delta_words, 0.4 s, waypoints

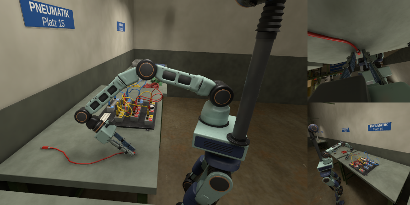R -95 542 687, 76 65 -4, 5 0 100, 28. Base. Camera 1445, 2 38 93, 100 -4 0

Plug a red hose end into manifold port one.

R right 0 close 28 B500500500
